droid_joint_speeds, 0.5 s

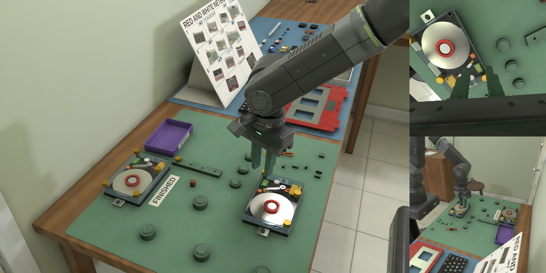R joints -4 30 102 0 47 117, 471 -34 79, 0 0 -100, 92 -38 0, 25. Torso joints 409. Base. Camera 320 574 616, 35 -73 -59, -91 -42 -2

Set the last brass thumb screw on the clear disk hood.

[0.06, 0.35, -0.64, 0.01, 0.30, -1.74, 0.77, 0.000, 0.000, 0.000, 0.000]
